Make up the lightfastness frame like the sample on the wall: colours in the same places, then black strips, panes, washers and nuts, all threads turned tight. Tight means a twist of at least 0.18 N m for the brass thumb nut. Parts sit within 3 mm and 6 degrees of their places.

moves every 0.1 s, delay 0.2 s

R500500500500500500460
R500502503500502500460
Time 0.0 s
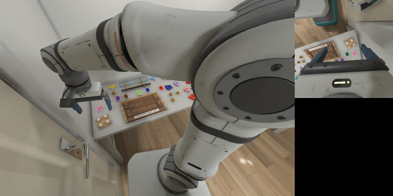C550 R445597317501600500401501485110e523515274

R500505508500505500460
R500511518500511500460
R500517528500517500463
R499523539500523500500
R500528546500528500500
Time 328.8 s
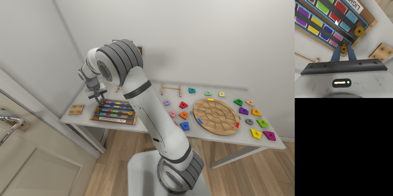C550 R421647369500600500407500462023e480540315

R500500500499557501500
R500500500500556501500
R500500500500556501500
R500500500500557501500
R500500500500557501500
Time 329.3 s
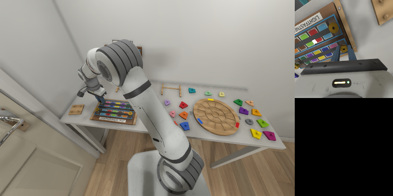C550 R421647369501600500421500562023e480541315

R500500500500556501500
R500500500500556501500
R500500500500557501500
R500500500500553501500
R500500500500533501500
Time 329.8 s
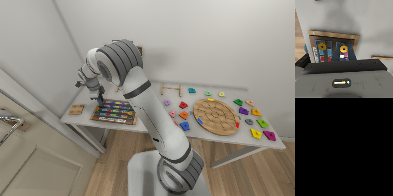C550 R421647369500600500515500599023e480541315

R500500500500512500500
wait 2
R500500500500500500500
hold
R500500500500499500510
R500500500500497500507
R500500500500483500500
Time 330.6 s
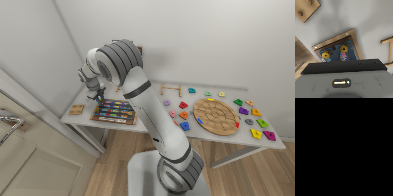C550 R421647369500600500543500590023e480541315

R500500500500461500500
R500500500500446500500
R500500500501442500500
R500500500501441499500
R500499500500441499500
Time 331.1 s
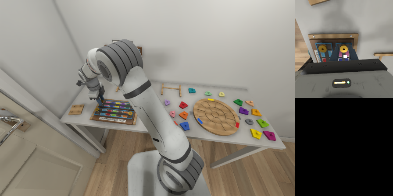C550 R421647369500600500483500599030e480540315

R500500500500441499500
R500500500500441500500
R500500499500441500500
R500500500501441500500
R500500500501441499500
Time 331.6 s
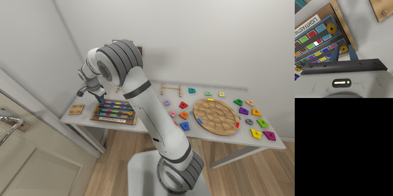C550 R421647369500600500405500530030e480541315

R500499500500441499500
R500500500500441499500
R501500500501441500500
R500500499501441500500
R500499500500441499500
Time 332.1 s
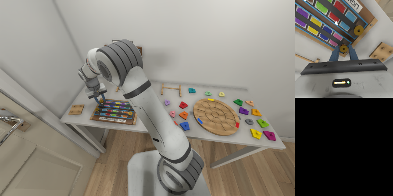C550 R421647369500600500430500429030e480540315

R500500500500441499500
R500500500501441499500
R500500500501441500500
R500500500500440500500
R501500500500441499500
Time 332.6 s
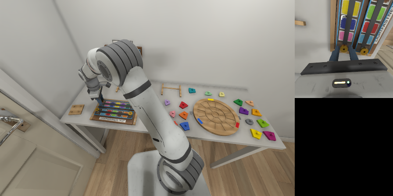C550 R421647369500600500532500405030e480541315

R500500500501441499500
R500500499501441500500
R500500500500441500500
R500499500500449499500
R500500500500463500500
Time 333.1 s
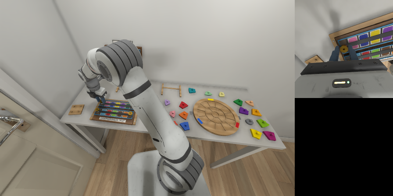C550 R421647369500600500599500486030e480541315

R500500500500479500486
hold
R500500500500512500500
R500500499500536500500
R500500499500551501500
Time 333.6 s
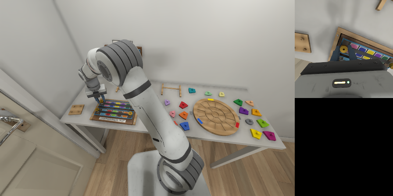C550 R421647369500600500595500531024e480541315

R500500499500555501500
R500500499500556501490
R500500499499556501500
R499500499499555501500
R499500500499555501500
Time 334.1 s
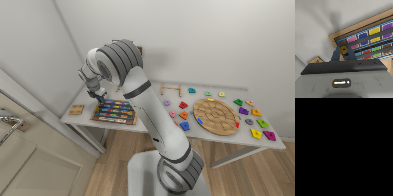C550 R421647369500600500581500441023e480541315

R499500500500556501500
R499500500500556501500
R499500500500556501500
R499500500500555501500
R499500500499555501500
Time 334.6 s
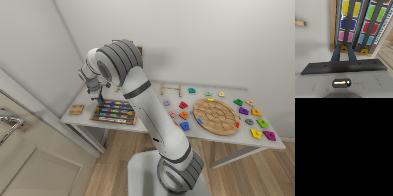C550 R421647369501600500490500400023e480541315

R499500500499556501500
R499500500500556501500
R499500500500555501500
R499500501500555502500
R500500501500556502500
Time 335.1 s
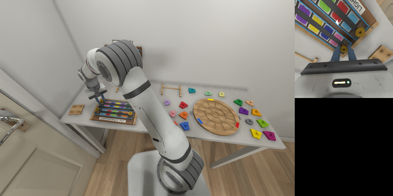C550 R421647368501600500409501458023e480541315

R500500501500556501500
R500500501500556501500
R500500500500543501500
R500500500500521501500
hold
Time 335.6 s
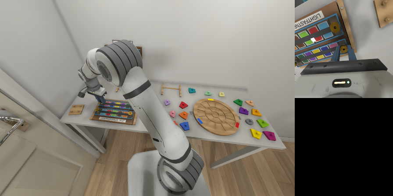C550 R421647369501600500416501555023e480541315

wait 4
R500501500
hold
hold
R500501500500524501500
R500501500500548501500
R500501500500558501500
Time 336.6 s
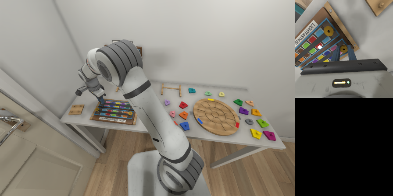C550 R421647369500600500431500573023e480541315

R500501500500559500500
R500501500500560500500
R500500500500555501490
R500500500500535501500
hold
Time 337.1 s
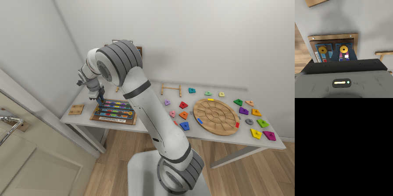C550 R421648369500600500529500596025e480541315

hold
R500500500500500500500
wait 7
R500500499500500500510
R500500499500500500507
hold
hold
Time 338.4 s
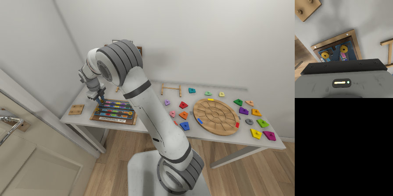C550 R421648369500600500540500592026e480541315

hold
hold
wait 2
R500495500
R500488500
R500478500500498500500
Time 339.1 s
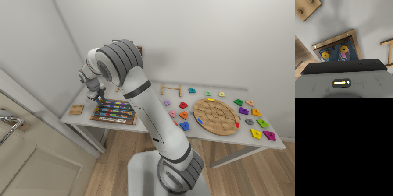C550 R421647368500600500540500592030e480540315

R498469498500495500500
R493462494500486500500
R488459490500476500539
R486461489500470499500
R485466488500469499500
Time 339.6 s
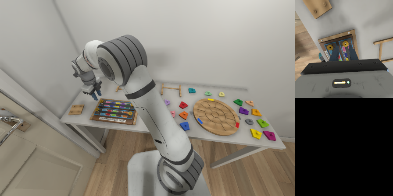C550 R418630366500600500520500598033e483536310

R486473489500472500500
R489478491500477500500
R493484494500484500500
R496491496500491500500
R498496499500496500500
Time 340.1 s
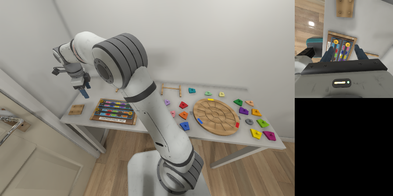C550 R412616361500600500474500597069e483534306

hold
R500500500
hold
hold
hold
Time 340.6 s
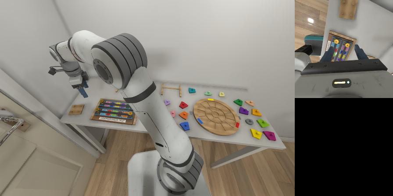C550 R411615361500600500471500596069e483534306

hold
hold
hold
hold
hold
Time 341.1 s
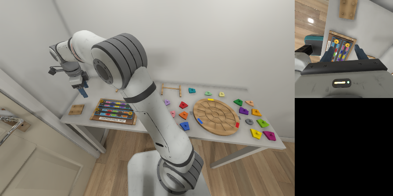C550 R411615361500600500471500596069e483534306

done
